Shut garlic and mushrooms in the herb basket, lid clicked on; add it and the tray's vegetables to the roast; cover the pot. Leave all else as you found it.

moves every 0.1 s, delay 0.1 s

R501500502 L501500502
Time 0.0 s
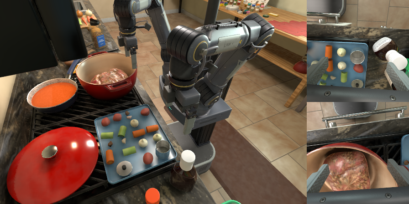C543 R475604433500600500535500406110e500554508 L520599340500600500535500406110e580553389

R500498501 L500498501
R500493501e497494495 L501493501e496493497
R501486501e498486496 L501485501e496485498
R501479502e498480496 L501478502e496479498
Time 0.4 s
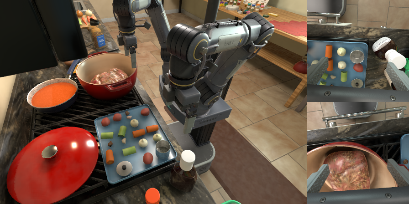C543 R475601433500600500535500406110e500551508 L519596340500600500535500406110e580550389

R501474502e498479496 L501473502e496478497
R501473502e498479495 L500473502e496479497
R501476502e498480495 L500476502e495479498
R501478502e497480496 L501478502e495479498
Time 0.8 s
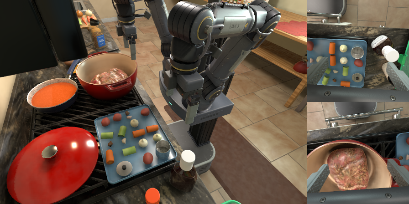C543 R475591433500600500535500406110e500542508 L519586340500600500535500406110e580541389

R501479502e497480496 L501479502e496479498
R501480501e497480495 L500479502e496479497
R501479501e497479495 L501479501e496478497
R501480502e497479495 L501479502e496478497
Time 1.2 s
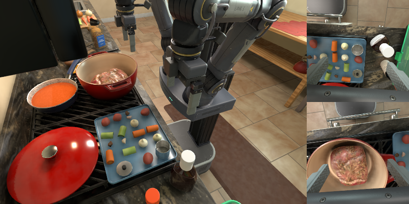C543 R475582433500600500535500406110e500533508 L519577340500600500535500406110e580532389

R500478502e498479496 L501478502e496478498
R500478502e498480495 L501478502e496479498
R501480502e497480495 L501479501e496479497
R501485502e497480496 L501483502e497479498
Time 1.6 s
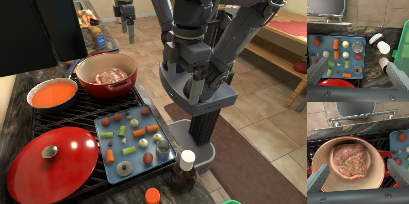C543 R475573433500600500535500406110e500524508 L520568340500600500535500406110e580523389

R501490502e497486496 L500490502e496484498
R501497502
hold
hold
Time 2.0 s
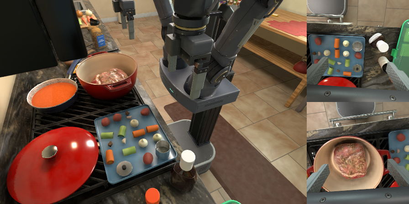C543 R475571433500600500535500406110e500520508 L519566339500600500535500406110e580519389

hold
hold
L501499502 B499496502
B498485509
B497473516
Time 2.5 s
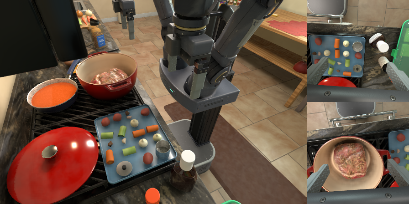C543 R475571433500600501536501407110e499520510 L520566340500600501536501407110e581519392

B497469518
B498477513
hold
hold
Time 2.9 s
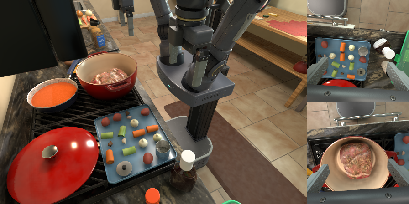C543 R473571441500600500539500408110e495520516 L522565350500600500539500408110e581519402

hold
hold
hold
hold
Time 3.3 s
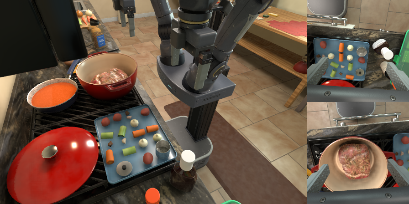C543 R474571440500600500539500408110e495520516 L522566348500600500539500408110e581519401

hold
hold
R499500517 L491510501500498500460
R497500533 L480521501500496500460
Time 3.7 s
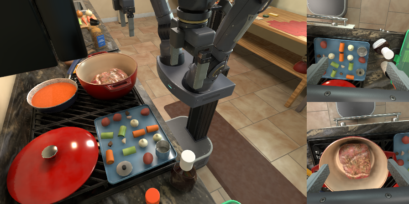C543 R474571441500600500539500408110e496520518 L521567348500600500540500408110e581519401

R495500546 L471530501500494500460
R495500552 L467534500500493500460
R496500557 L464537499500492500460
R495500557 L464537499499491501460
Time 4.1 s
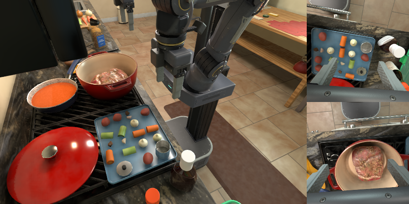C543 R472571462500600500539500408110e505519534 L508581348501600501549500413062e571520395

R495500558 L464538499499490501500
R495500559 L463540499499490501500
R495500558 L463539499500490500500
R494500557 L463538499500489500500
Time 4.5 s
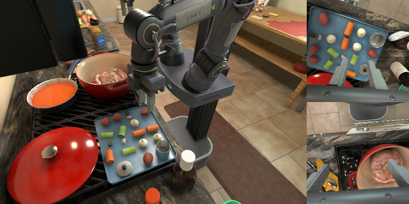C543 R469571485500600500539500408110e519520548 L492597347501600500561500421036e558523388

R494499557 L463538499500489501500
R495500558 L463538500499490501500
R495500557 L464538499499491501500
R495500555 L465537499499491500500
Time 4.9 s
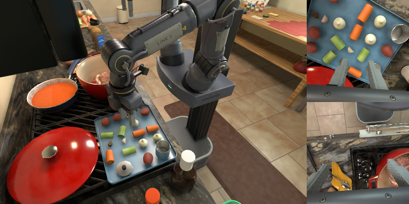C543 R467571508500600500539500408110e532523554 L476614346500600500572500431036e543530382

R495500549 L468534499500492500500
R496500544 L470530500500494501500
R497500536 L476525500499495501500
R498500530 L480521500499496501500
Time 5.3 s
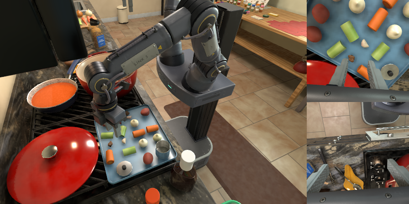C543 R465571526500600500539500408110e539524555 L464627345500600500579500438036e529538379

R499500518 L489512500
L496504501
hold
hold
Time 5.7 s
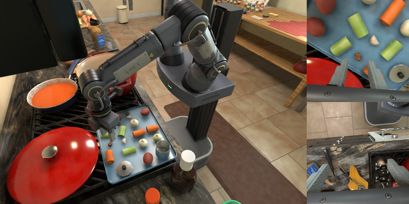C543 R465571530500600500539500408110e540524555 L461630345500600500580500439036e526541379

hold
hold
R501501503 L501499502
L502498503
hold
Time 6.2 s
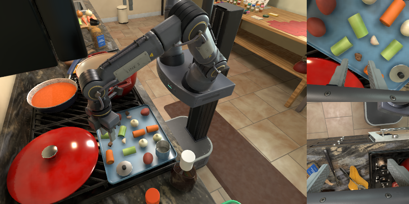C543 R465571531500600500539500408110e540524555 L461630345500600500580500439036e527540379

hold
hold
L500508501
L500517500
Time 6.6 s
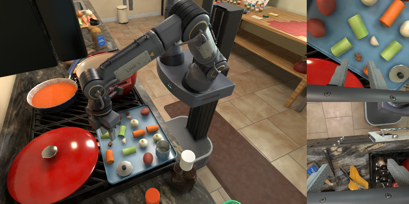C543 R465571531500600500539500408110e540524555 L461631345500600500580500439036e526541379

L500522500
L500521500
L501517501
L501513501500499500500
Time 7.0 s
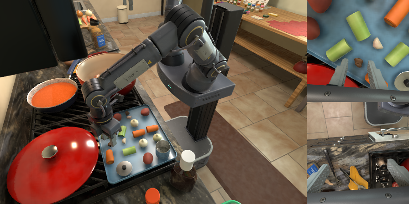C543 R465571531500600500539500408110e540524555 L460639345500600500580500439036e524544377

L501507502
hold
hold
hold
L501499501500500500479
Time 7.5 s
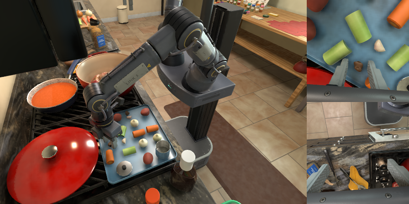C543 R465571531500600500539500408110e540524555 L461641345500600500580500440036e523545377

hold
hold
hold
L500499502
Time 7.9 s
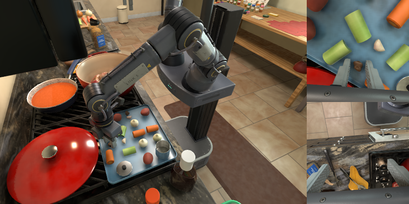C543 R465571531500600500539500408110e540524555 L461641345500600500580500440018e523545377

hold
hold
hold
L510488500500500500497
L521477498
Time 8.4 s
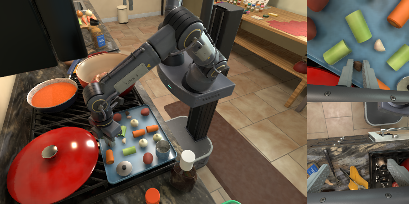C543 R465571531500600500539500408110e540524555 L461641345500600500580500440017e524544377

L535474494
L545479493
L553483491500500500497
L555487491
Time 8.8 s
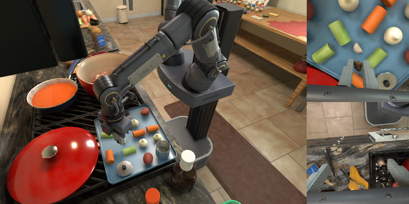C543 R465571531500600500539500408110e540524555 L476632342500600500580500440016e539534378

L553491491
L550493492
L544496493
L538500494
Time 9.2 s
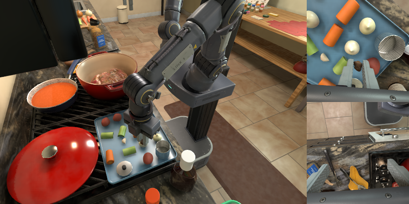C543 R465571531500600500539500408110e540524555 L497628337499600500580501440016e552529381

L528505496
L519508498
L510506500
hold
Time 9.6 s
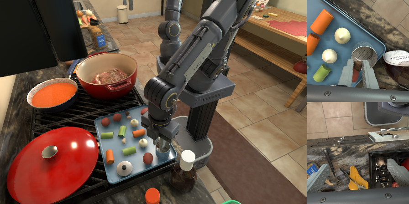C543 R465571531500600500539500408110e540524555 L507631335500600500580500440016e556528381

hold
hold
L501499502499500500517
hold
L501499501500500500500
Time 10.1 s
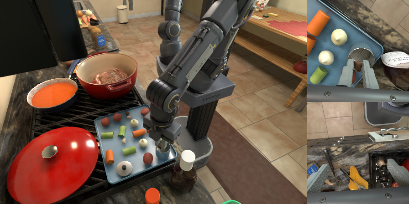C543 R465571531500600500539500408110e540524555 L508631335500600500580500440016e556527381

L500500501
hold
hold
L497493503500499500500
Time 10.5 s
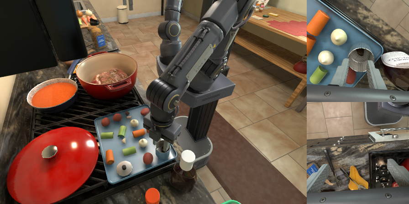C543 R465571531500600500539500408110e540524555 L507631335500600500580500440033e556528381

L491481505500496500500
L480478509500491500500
L468485514500486500500
L460497517500482500500
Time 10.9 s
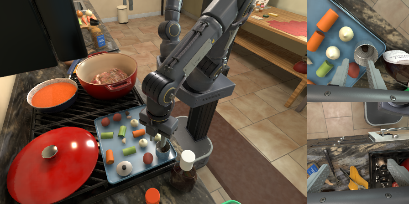C543 R465571531500600500539500408110e540524555 L502624337500600500585500447033e554527383

L458504518499480500500
L461508517500481500500
L461510516500482500500
L464511514500484500500
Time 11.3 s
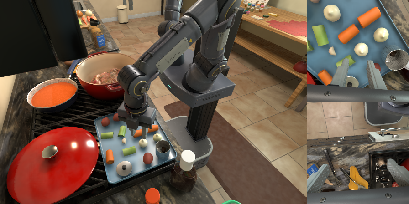C543 R465571531500600500539500408110e540524555 L485626344500600500596500472033e542530382

L468511513499487501500
L479507510500492501500
L490503506
L499500502500499500500
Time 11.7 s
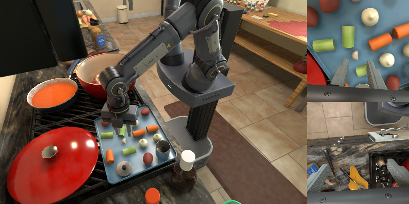C543 R465571531500600500539500408110e540524555 L473630348500600500599500488033e534533383

hold
L501499502
L500504502
L500512502
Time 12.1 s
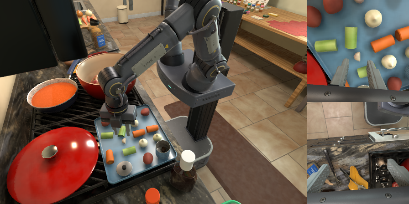C543 R465571531500600500539500408110e540524555 L473630348500600500599500488033e534533383

L500519501
L500520501
L501519501
L501515502
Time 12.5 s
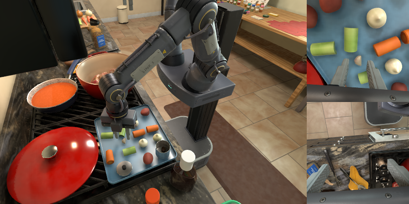C543 R465571531500600500539500408110e540524555 L473638348500600500599500488033e531536381

L501509502e496508493
L501504502
hold
hold
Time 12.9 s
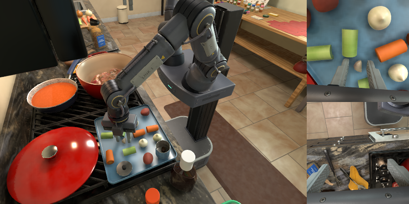C543 R465571531500600500539500408110e540524555 L473641348500600500599500488033e530537380

hold
L500499501500500500480
hold
hold
hold
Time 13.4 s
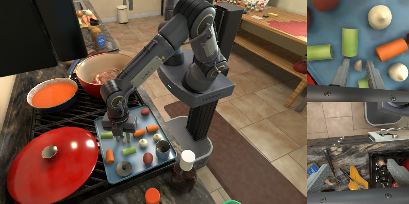C543 R465571531500600500539500408110e540524555 L473641348500600500599500488016e530537380

hold
hold
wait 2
L506487501499500500497
L512474499
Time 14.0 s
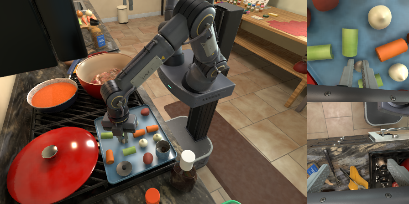C543 R465571531500600500539500408110e540524555 L473640348501600500599499488015e531537380

L525469495
L537474491
L546481489
L549487489500500500497
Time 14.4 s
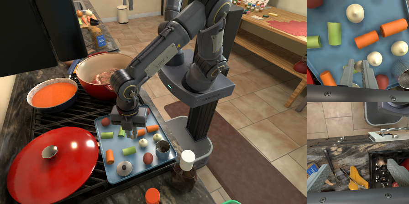C543 R465571531500600500539500408110e540524555 L487629344500600499599500488014e544529383

L548493489
L544497489
L538500491
L533502493
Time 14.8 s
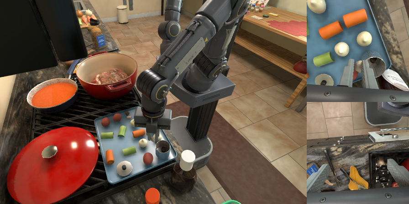C543 R465571531500600500539500408110e540524555 L505628339500600500599500488014e555526384

L524506496
L516510497
L509508499
hold
